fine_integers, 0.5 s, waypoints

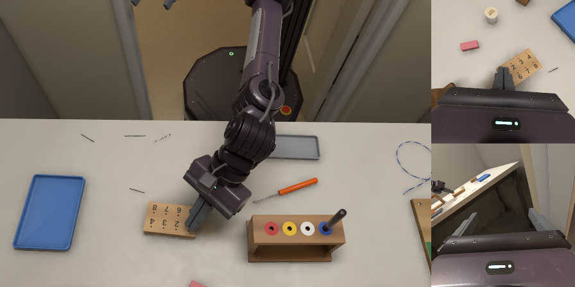R 337 -85 9, 87 45 -20, 37 -86 -34, 110. L 601 506 42, 61 11 -78, 18 -98 0, 1. Camera 714 679 721, -32 -37 -87, -81 59 5
33741,-8527,868,-20998,-1368,-15664,11000,60106,50589,4187,-28995,-2603,-10129,112

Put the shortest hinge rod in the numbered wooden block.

33738,-8523,860,-20985,-1364,-15675,11000,60086,50584,3743,-28995,-2604,-10126,0
